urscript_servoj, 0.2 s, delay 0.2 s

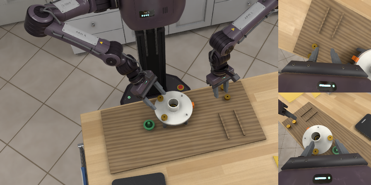R joints 125 47 -135 129 -25 -11 -66, 467 -60 174, 42 49 -77, 76 -66 -1, 72. L joints 103 52 -113 120 -74 -15 -2, 449 221 103, 24 8 -97, 36 -93 1, 40. Torso joints 832. Base. Camera 1159 -160 1366, -53 2 -85, 17 98 -8
servoj([2.1762, 0.8155, -2.3611, 2.2533, -0.4435, -0.1864, -1.1433]) # right
rq_move(89) # right
servoj([1.7919, 0.9131, -1.9648, 2.1027, -1.2935, -0.2547, -0.0419]) # left
rq_move(161) # left
set_torso([0.832])
set_base([0.000, 0.000, 0.0000])

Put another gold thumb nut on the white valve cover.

servoj([1.6880, 1.0243, -2.2153, 1.9555, -0.0487, 0.3992, -1.9611]) # right
servoj([1.7465, 0.9854, -1.9826, 1.9326, -1.2855, -0.0407, 0.1539]) # left
set_torso([0.830])
set_base([0.000, 0.000, -0.0002])
